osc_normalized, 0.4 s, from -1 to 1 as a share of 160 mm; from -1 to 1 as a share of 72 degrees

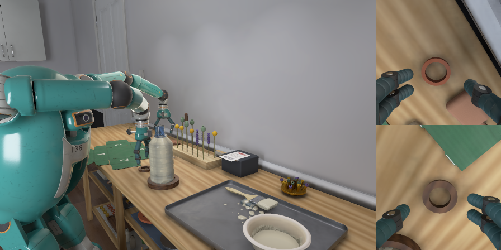R 297 255 60, -1 -1 -100, 26 97 -1, 75, tips 0 -47 146, 12 46 147, -12 46 146. L 305 769 60, 0 0 -100, 100 0 0, 66, tips 0 42 145, 12 -41 147, -12 -41 147. Base. Camera 602 -864 447, -9 97 -21, 100 8 -3

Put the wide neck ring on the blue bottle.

[0.001, 0.018, -0.246, 0.000, 0.000, 0.000, -0.20, 0.000, 0.000, 0.000, 0.000, 0.000, 0.000, 0.000, 0.000, 0.000, -0.020, -0.006, -0.261, 0.000, 0.000, 0.000, -0.05, 0.000, 0.000, 0.000, 0.000, 0.000, 0.000, 0.000, 0.000, 0.000, 0.000, 0.000, 0.000]
